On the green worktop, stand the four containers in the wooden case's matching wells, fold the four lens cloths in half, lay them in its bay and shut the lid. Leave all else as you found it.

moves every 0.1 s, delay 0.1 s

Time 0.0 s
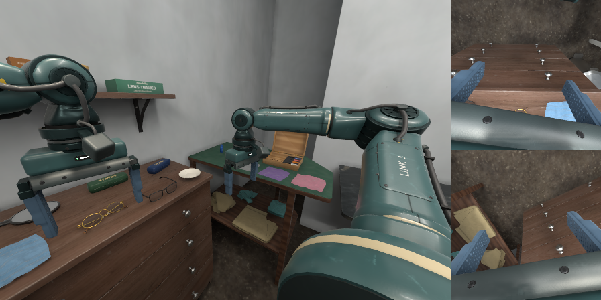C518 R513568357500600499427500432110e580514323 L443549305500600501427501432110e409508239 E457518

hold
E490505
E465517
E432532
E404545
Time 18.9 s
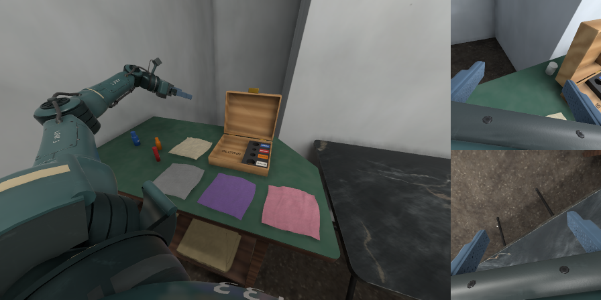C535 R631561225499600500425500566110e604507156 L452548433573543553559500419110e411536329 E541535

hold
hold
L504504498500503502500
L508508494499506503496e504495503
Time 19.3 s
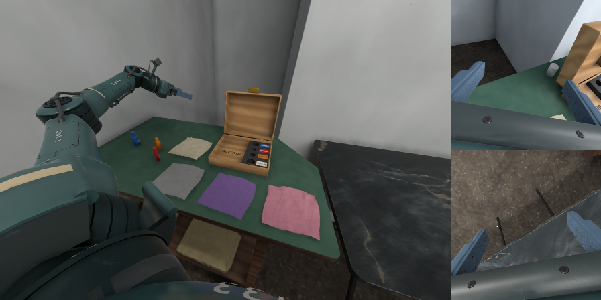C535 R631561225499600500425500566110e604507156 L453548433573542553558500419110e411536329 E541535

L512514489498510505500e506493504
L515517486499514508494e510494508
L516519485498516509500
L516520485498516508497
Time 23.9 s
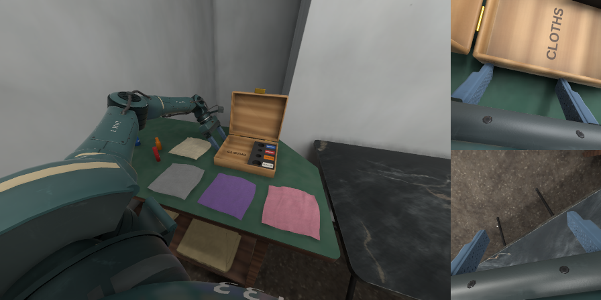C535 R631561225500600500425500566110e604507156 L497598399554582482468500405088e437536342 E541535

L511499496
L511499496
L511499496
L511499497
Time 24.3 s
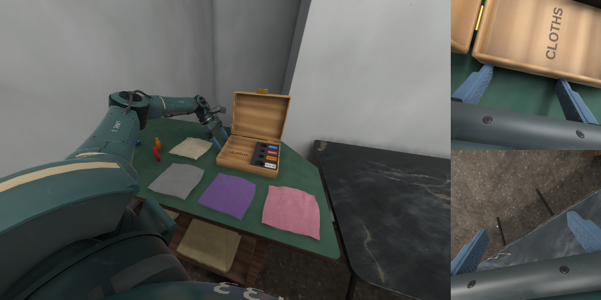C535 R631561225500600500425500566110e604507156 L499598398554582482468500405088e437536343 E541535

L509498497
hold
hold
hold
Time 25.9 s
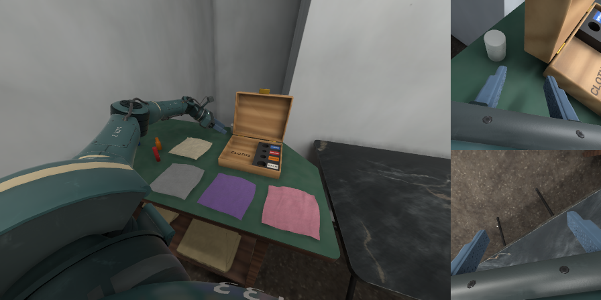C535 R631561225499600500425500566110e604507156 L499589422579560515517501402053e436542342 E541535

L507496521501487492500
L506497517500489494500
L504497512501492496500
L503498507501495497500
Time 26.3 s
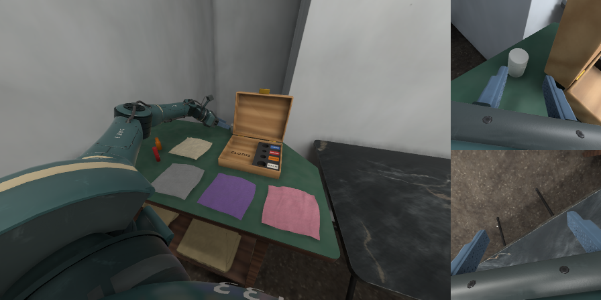C535 R631561225499600500425500566110e604507156 L502587430580551530535500406049e437544343 E541535

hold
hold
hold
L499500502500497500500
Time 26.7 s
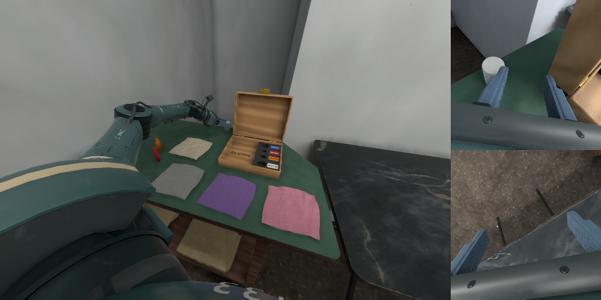C535 R631561225499600500425500566110e604507156 L503587431580550533538500408049e437544343 E541535

L497500504499493501500
L495501507498488503500
L493501509498485503500
L493501510498483503500
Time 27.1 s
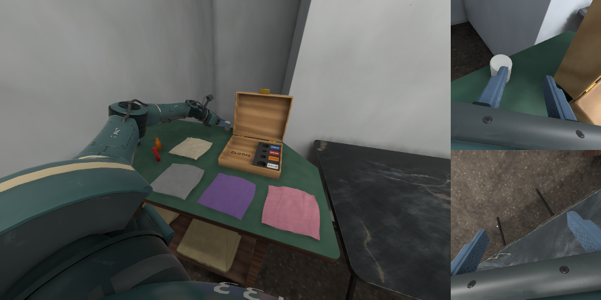C535 R631561225499600500425500566110e604507156 L501587434574552542550499413049e435542342 E541535

L491502509498483503503
L493501508499485503500
L494501506499488503500
L497500504499492502500e502494501
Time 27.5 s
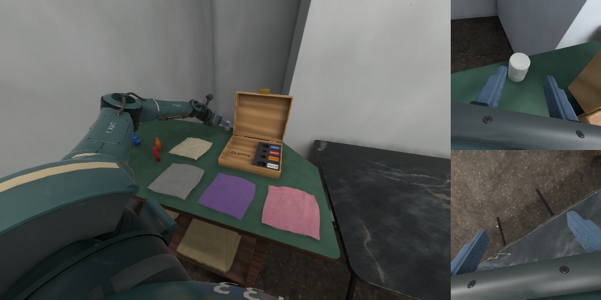C535 R631561225499600500425500566110e604507156 L498587437561556557568500427052e433537341 E541535

L497500503499495501500
hold
L500500501500499500500
hold
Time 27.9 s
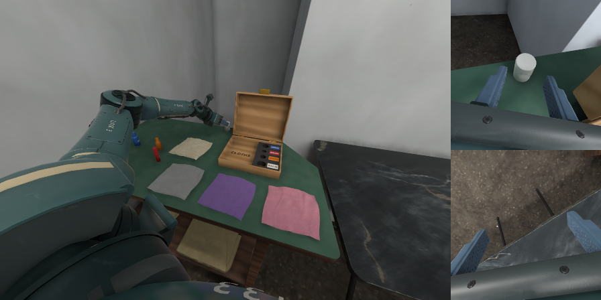C535 R631561225499600500425500566110e604507156 L497587438556557560573500432052e433535341 E541535

hold
L502502503
L506505506
L510510510
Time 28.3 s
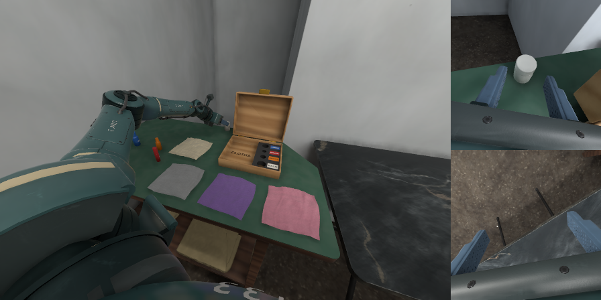C535 R631561226499600500425500566110e604507156 L498588440556557560573500432052e434536342 E541535

L513513514500500500497
L512513513
L510510511
L506506508
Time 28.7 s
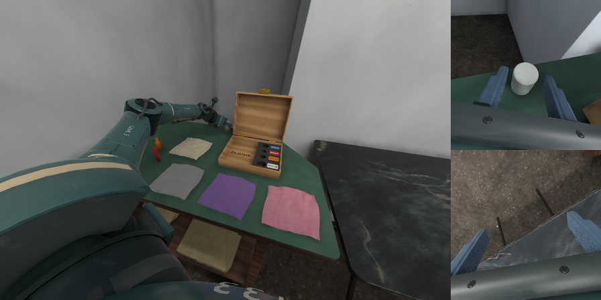C535 R631561225499600500425500566110e604507156 L503593445556558560573500432049e443541344 E541535

L504504505
L502502502
hold
hold
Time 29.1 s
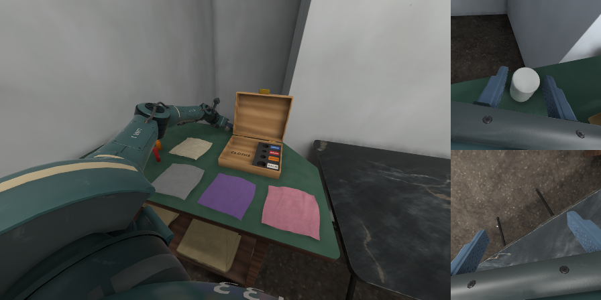C535 R631561225499600500425500566110e604507156 L504595446556557560573500432049e448544345 E541535

hold
hold
L500500500500500500495
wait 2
L500500500500500500495
hold
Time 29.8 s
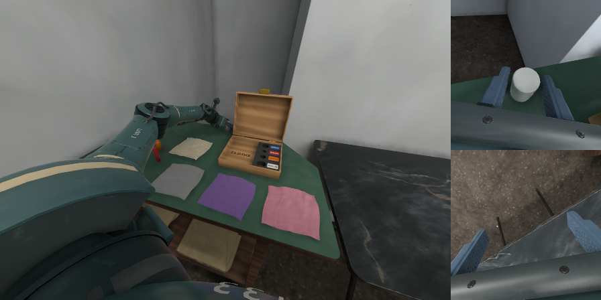C535 R631561225499600500425500566110e604507156 L504594446556557560573500432044e448544345 E541535

L500500500500500500495
hold
L500500500500500500495
hold
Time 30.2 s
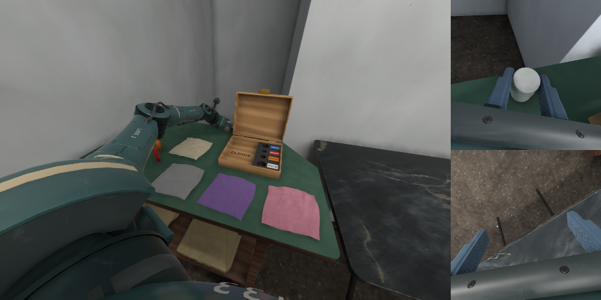C535 R631561225499600500425500566110e604507156 L504594446556557560573500432035e448544345 E541535

L500500500500500500495
hold
hold
L498493498
L496484495
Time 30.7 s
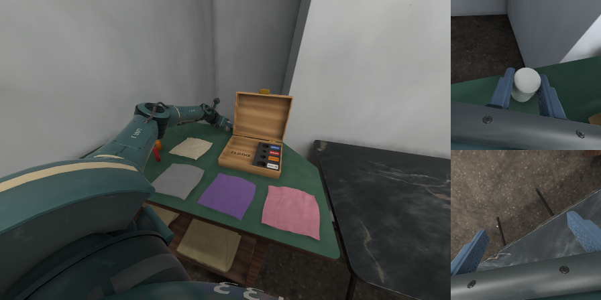C535 R631561225499600500425500566110e604507156 L504594446556557560573500432032e448544345 E541535

L491474488
L487470481
L482473473e457478485
L480480467e451490479
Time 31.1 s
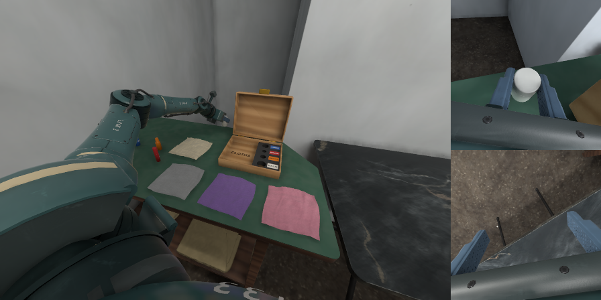C535 R631561226499600500425500566110e604507156 L500583440556557560573500432032e438535343 E541535

L479483464e451500477
L481484462e453511475
L486487460e458519475
L491490459500499500500
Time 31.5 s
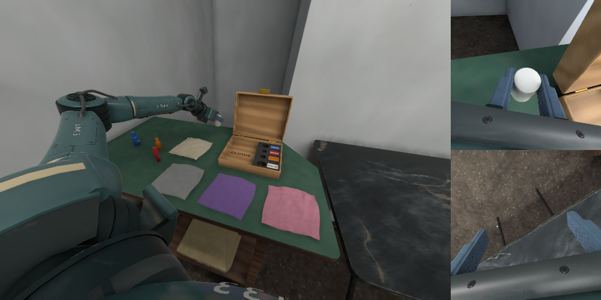C535 R631561226499600500425500566110e604507156 L491576424556557560573500432032e417535333 E541535

L498495457
L504497455500498500500
L507499455
L508499455500498500500
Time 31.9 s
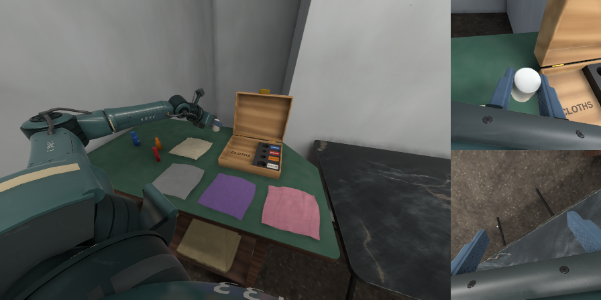C535 R631561225499600500425500566110e604507156 L491575405554557562575500434032e405542324 E541535

L508500454
L509500454500498500500
L512501456
L515502459499499500500
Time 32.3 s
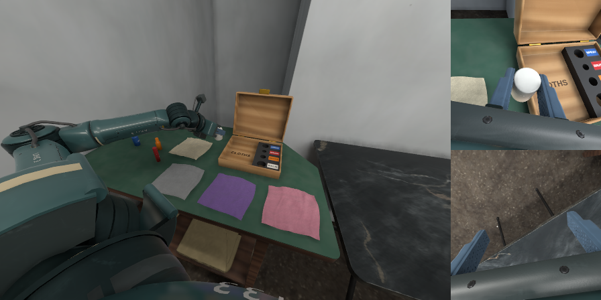C535 R631561225499600500425500566110e604507156 L494574386553557563577500436032e399547317 E541535

L522504463499499500500
L528506467
L533508469
L534508471
